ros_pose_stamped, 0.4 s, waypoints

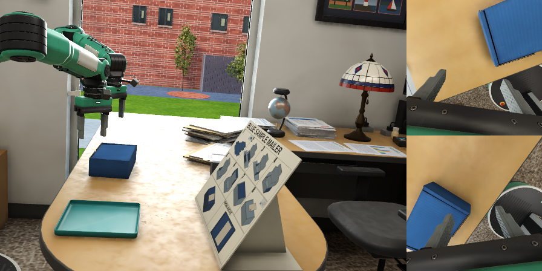R 539 -140 161, -1 0 -100, -80 -60 1, 73. L 594 165 162, 1 0 -100, -62 -78 -1, 96. Base. Camera 628 -1559 502, 19 96 -22, 98 -17 9
right_pose: {position: {x: 0.5393, y: -0.1404, z: 0.1610}, orientation: {x: 0.894, y: -0.447, z: -0.002, w: 0.002}}
right_gripper: {position: 0.0725}
left_pose: {position: {x: 0.5944, y: 0.1647, z: 0.1620}, orientation: {x: -0.945, y: 0.328, z: -0.004, w: 0.004}}
left_gripper: {position: 0.0957}
base: {forward: 0.0000, left: 0.0000, turn_left: 0.000}

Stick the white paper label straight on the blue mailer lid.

right_pose: {position: {x: 0.5394, y: -0.1405, z: 0.1605}, orientation: {x: 0.894, y: -0.447, z: -0.002, w: 0.002}}
left_pose: {position: {x: 0.6669, y: 0.1142, z: 0.1586}, orientation: {x: -0.877, y: 0.445, z: -0.154, w: 0.099}}
left_gripper: {position: 0.0342}
